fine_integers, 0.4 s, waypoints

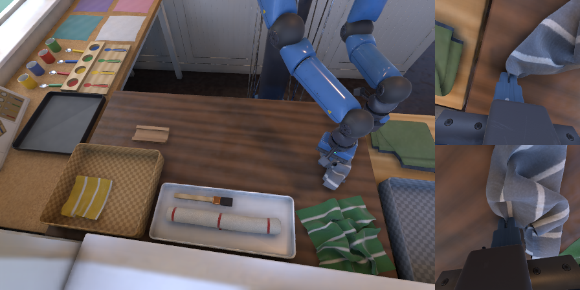R 543 129 843, 1 0 -100, 45 89 1, 3. L 421 247 844, 1 0 -100, 17 -99 0, 2. Base. Camera 895 -154 1540, -47 -12 -87, -13 99 -6
54337,12864,84345,7279,30425,31,251,42059,24660,84355,31279,2704,219,196,0,0,0

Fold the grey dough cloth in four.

53845,12042,87282,8128,29691,242,0,41587,24745,87272,31455,-555,1025,60,-6,19,2
